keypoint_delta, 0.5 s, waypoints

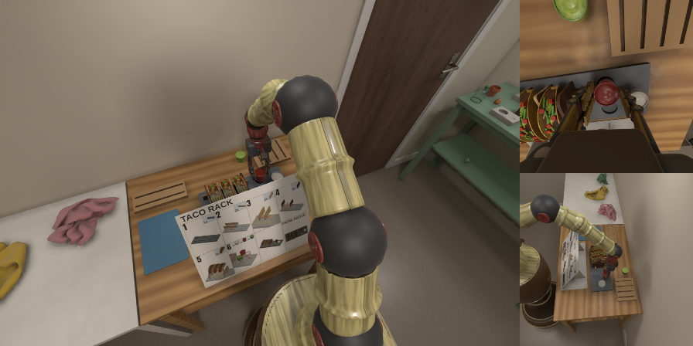R 2 817 611, 4 99 -10, 95 -1 31, 50. Base. Camera 888, 0 80 60, 100 0 0

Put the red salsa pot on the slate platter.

R498511502505500502495500498 B500500500
